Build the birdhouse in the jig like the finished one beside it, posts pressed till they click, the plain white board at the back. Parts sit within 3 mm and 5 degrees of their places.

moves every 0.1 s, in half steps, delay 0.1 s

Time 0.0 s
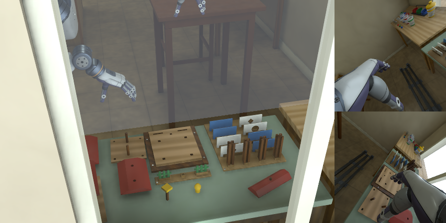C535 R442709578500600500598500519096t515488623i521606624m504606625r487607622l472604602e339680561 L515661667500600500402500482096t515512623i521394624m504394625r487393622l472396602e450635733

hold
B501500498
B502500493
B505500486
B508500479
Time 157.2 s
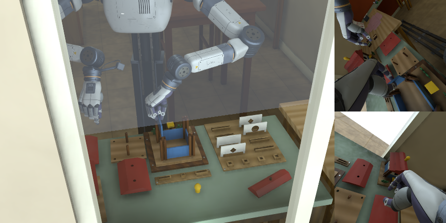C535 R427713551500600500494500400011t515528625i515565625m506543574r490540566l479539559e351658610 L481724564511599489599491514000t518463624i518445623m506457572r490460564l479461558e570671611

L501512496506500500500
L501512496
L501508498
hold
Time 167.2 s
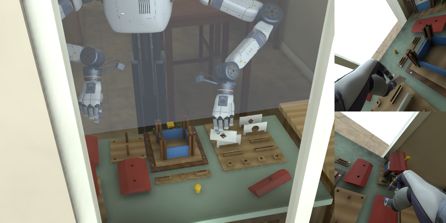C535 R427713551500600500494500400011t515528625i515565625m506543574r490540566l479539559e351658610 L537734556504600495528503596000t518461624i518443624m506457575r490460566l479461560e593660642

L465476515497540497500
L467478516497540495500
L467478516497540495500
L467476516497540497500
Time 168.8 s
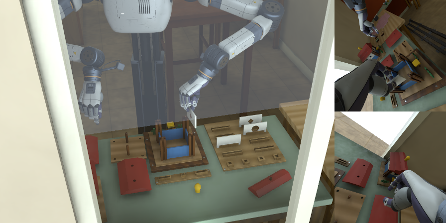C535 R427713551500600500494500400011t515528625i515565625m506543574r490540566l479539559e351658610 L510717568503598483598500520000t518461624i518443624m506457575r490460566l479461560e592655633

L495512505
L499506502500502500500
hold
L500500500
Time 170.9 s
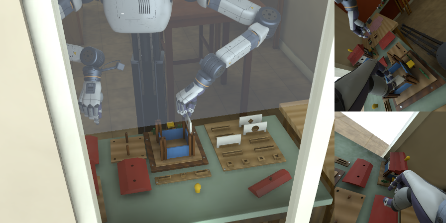C535 R427713551500600500494500400011t515528625i515565625m506543574r490540566l479539559e351658610 L508725569504600492599497514000t518461624i518443624m506457575r490460566l479461560e588659628

L501510498
hold
hold
hold
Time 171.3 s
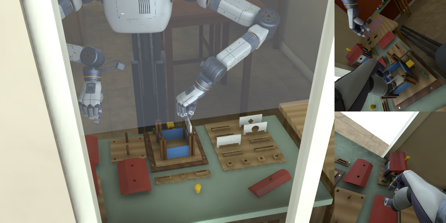C535 R427713551500600500494500400011t515528625i515565625m506543574r490540566l479539559e351658610 L508726568503600494599498514000t518461624i518443624m506457575r490460566l479461560e587660628

L500518500
L500534500
L500540500
L500534500
L500526500
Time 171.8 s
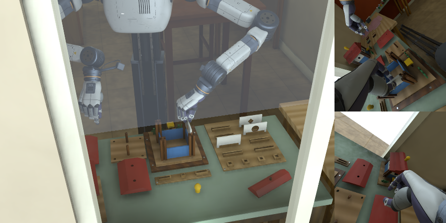C535 R427713551500600500494500400011t515528625i515565625m506543574r490540566l479539559e351658610 L508731568503600494599497514000t518461624i518443624m506457575r490460566l479461560e587662628

L500518500
L500510500
L500504500
hold
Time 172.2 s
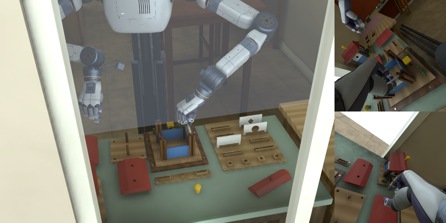C535 R427713551500600500494500400011t515528625i515565625m506543574r490540566l479539559e351658610 L508735568503600494599498514000t518461624i518444624m506457575r490460566l479461560e586664627

hold
Lt500498499i500502499
Lt499500500i500501500
Lt500502500i500498500
Lt500504500i500496500
Lt500512500i500489501
Lt498512500i498489501
Li498493501
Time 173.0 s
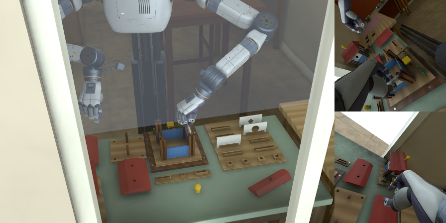C535 R427713551500600500494500400011t515528625i515565625m506543574r490540566l479539559e351658610 L508735568503600494599497514003t518466624i518439624m506457575r490460566l479461560e586664628

Lt498504501
L500498500i499499501
L500496500
L500492500
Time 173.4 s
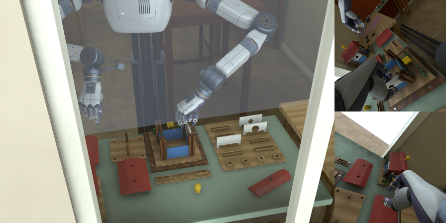C535 R427713551500600500494500400011t515528625i515565625m506543574r490540566l479539559e351658610 L508735568503600494599497514016t516475624i516431625m506457575r490460566l479461560e586664628

L500484500
L500470500
L500454500
L509452505500494500500
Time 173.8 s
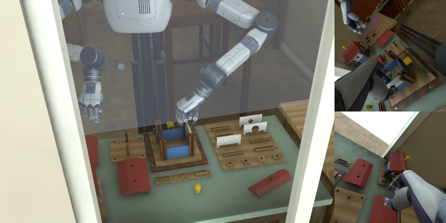C535 R427713551500600500494500400011t515528625i515565625m506543574r490540566l479539559e351658610 L508732568503600494599497514017t515475625i516431626m506457575r490460566l479461560e586663628

L524462511502482501500e525466523
L540478519502470501500e532462540
L551494525501462502500e536460551
L557508528499460502500
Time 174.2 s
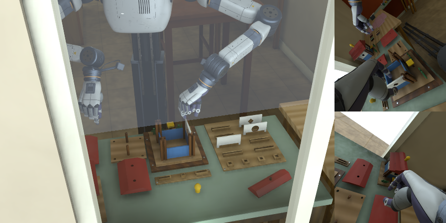C535 R426713551500600500494500400011t515528625i515565625m506543574r490540566l479539559e351658610 L512725570504600495597497524017t515475625i516431626m506457575r490460566l479461560e591657632

L557514526499460502500
L555516526499460502500
L555518526501460502500
L555518526501460502500
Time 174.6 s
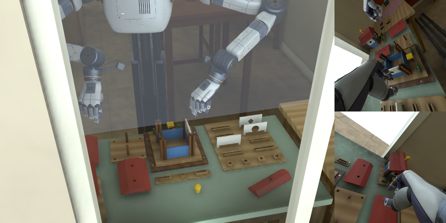C535 R427713551500600500494500400011t515528625i515565625m506543574r490540566l479539559e351658610 L523727575504600496587499549017t515475625i516431626m506457575r490460566l479461560e597650643

L555516526501460502500
L555516526500460500500
L555516526500460500500
L553518525499460502500
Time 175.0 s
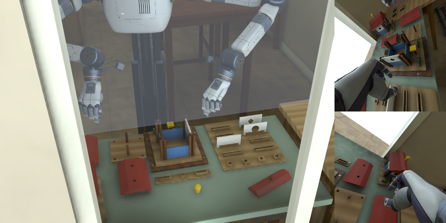C535 R427713551500600500494500400011t515528625i515565625m506543574r490540566l479539559e351658610 L534730581503600497570500571017t515475625i516431626m506457575r490460566l479461560e600643651

L555518526501460502500
L555518528501460502500
L557516526501458502500
L555516526499458502500
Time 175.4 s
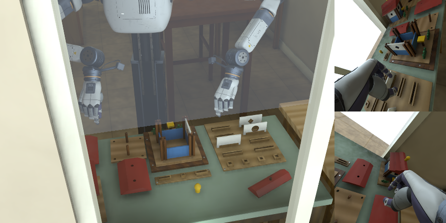C535 R427713551500600500494500400011t515528625i515565625m506543574r490540566l479539559e351658610 L545733586503600499549500587017t515475625i516431626m506457575r490460566l479461560e601637656

L556516524499458502500
L555518526499460502500
L555516526499458502500
L555518526499458502500
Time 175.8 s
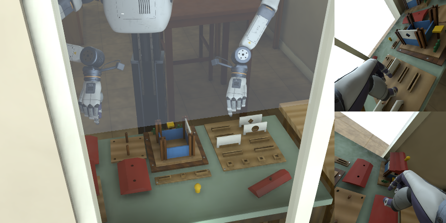C535 R427713551500600500494500400011t515528625i515565625m506543574r490540566l479539559e351658610 L556737591502600499524500597017t515475625i516431626m506457575r490460566l479461560e601632659

L553518525499458502500
L554520523502462501500
L548522522502464501500
L539524517502470501500
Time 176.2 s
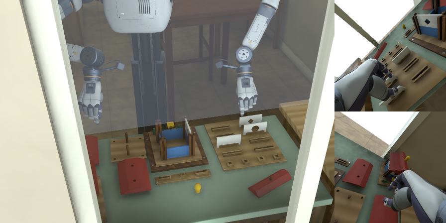C535 R427713551500600500494500400011t515528625i515565625m506543574r490540566l479539559e351658610 L566740596501600499496501600017t515475625i516431626m506457575r490460566l479461560e601629661

L522524512499482502500
L513520506500492500500
hold
hold
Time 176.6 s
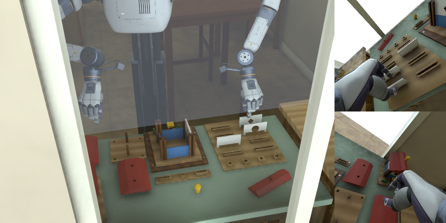C535 R427713551500600500494500400011t515528625i515565625m506543574r490540566l479539559e351658610 L572745599500600500482500598017t515475625i516431626m506457575r490460566l479461560e601631660

hold
L498512499t500493500i500506500
L498524499
L499530502i500506500
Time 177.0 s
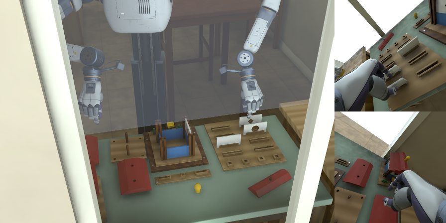C535 R427713551500600500494500400011t515528625i515565625m506543574r490540566l479539559e351658610 L572746599500600500482500598012t515472625i516433626m506457575r490460566l479461560e601632660

L502524501t500496499i500505499m500500499
L500516500t500492498i501509498m500500497r500499498l500500498
L500510500t499500500i500501500m500499500r500499500l501500500
Lm500500501
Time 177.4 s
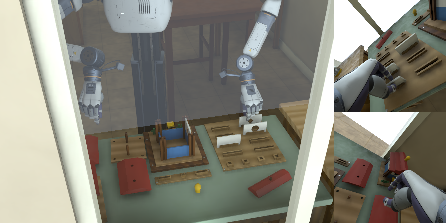C535 R427713551500600500494500400011t515528625i515565625m506543574r490540566l479539559e351658610 L572751599500600500482500598000t516465624i516442625m506457573r490460565l479461559e601636658

Lr500500501l500500501
Lt500501500
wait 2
Lt502494499i501504499
hold
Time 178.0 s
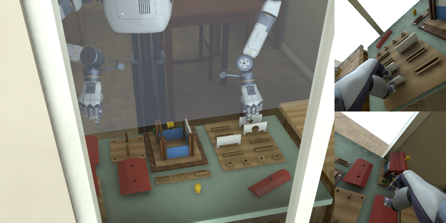C535 R427713551500600500494500400011t515528625i515565625m506543574r490540566l479539559e351658610 L572751599500600500482500598005t515467624i516439626m506457574r490459566l478461560e601636658

Lt502494499i502504499
Lt501494499i501504499
Lt501494499i501504499
Lt501494499i501504499
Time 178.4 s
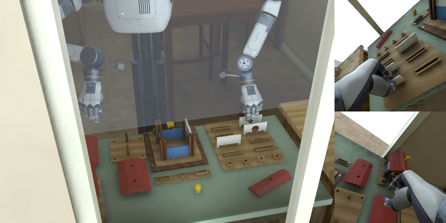C535 R427713551500600500494500400011t515528625i515565625m506543574r490540566l479539559e351658610 L572751599500600500482500598000t517461623i517443625m506457574r490459566l478461560e601636658

Lt501493498
Lt502493498
Lt502494498i500505498
hold
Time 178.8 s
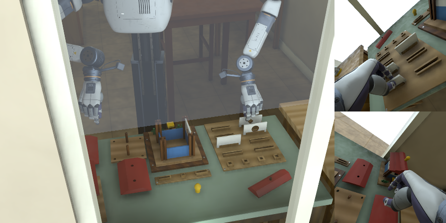C535 R427713551500600500494500400011t515528625i515565625m506543574r490540566l479539559e351658610 L572751599500600500482500598000t518459623i518442625m506457574r490459566l478461560e601636658

hold
L498492499
L498482499
L500468500
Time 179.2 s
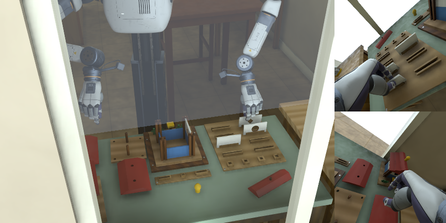C535 R427713551500600500494500400011t515528625i515565625m506543574r490540566l479539559e351658610 L572750599500600500482500598000t518459623i518442625m506457574r490459566l478461560e601636658

L498460499
L488452497500508500500
L475448491498518499500
L455448483496528499500
